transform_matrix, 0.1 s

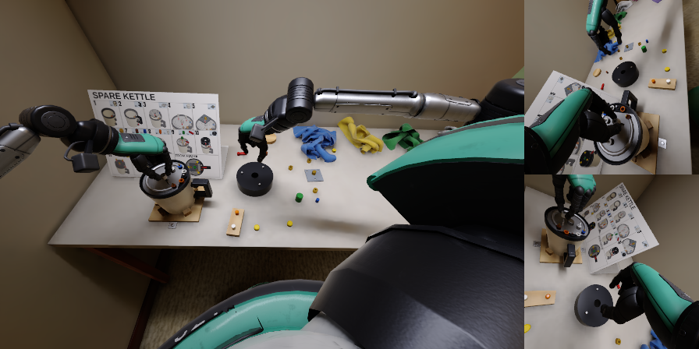R 420 -228 196, 0 0 -100, 95 33 0, 22, tips 15 21 124, 15 73 126, 6 44 74, -10 41 66, -21 39 59. L 486 9 185, 0 1 -100, -14 99 1, 2, tips 17 -34 125, 17 -57 126, 7 -45 63, -10 -43 56, -22 -42 51. Base. Head -32 48. Camera 91 -42 567, 52 -35 -77, -53 -85 3
right matrix: -0.326 0.945 0.002 0.420 0.945 0.326 0.005 -0.228 0.004 0.003 -1.000 0.196; gripper: 0.022; thumb: 0.015 0.021 0.124; index: 0.015 0.073 0.126; middle: 0.006 0.044 0.074; ring: -0.010 0.041 0.066; little: -0.021 0.039 0.059
left matrix: -0.990 -0.142 0.002 0.486 -0.142 0.990 0.006 0.009 -0.003 0.006 -1.000 0.185; gripper: 0.002; thumb: 0.017 -0.034 0.125; index: 0.017 -0.057 0.126; middle: 0.007 -0.045 0.063; ring: -0.010 -0.043 0.056; little: -0.022 -0.042 0.051
base: 0.000 0.000 0.000
head: -0.558 0.838

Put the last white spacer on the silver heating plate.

right thumb: 0.015 0.022 0.124; index: 0.015 0.073 0.125; middle: 0.006 0.044 0.073; little: -0.022 0.039 0.059
left matrix: -0.990 -0.142 0.002 0.488 -0.142 0.990 0.006 0.009 -0.002 0.006 -1.000 0.184; gripper: 0.000; thumb: 0.019 -0.044 0.122; index: 0.018 -0.048 0.123
